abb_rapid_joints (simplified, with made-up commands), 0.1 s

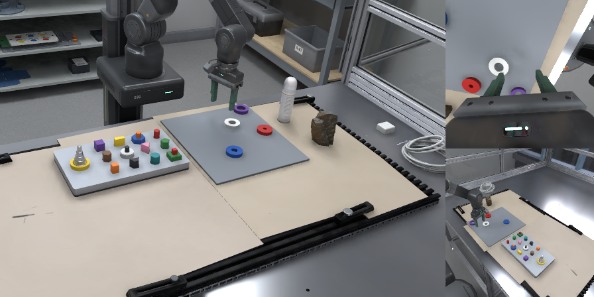R joints -22 34 97 -1 49 92, 491 100 903, 0 -1 -100, -94 -34 0, 68. Torso joints 435. Base. Camera 1816 -758 1732, -70 47 -54, 49 86 10
MoveAbsJ [-21.8,33.7,97.4,-0.8,48.8,92.2], v10, fine, tool0;
g_MoveTo 67.8;
Set_torso [435.2];
Set_base [0.0,0.0,0.0];

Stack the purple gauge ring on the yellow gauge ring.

MoveAbsJ [-29.1,35.2,97.0,-0.2,47.6,99.1], v400, fine, tool0;
Set_base [0.0,-0.1,0.0];
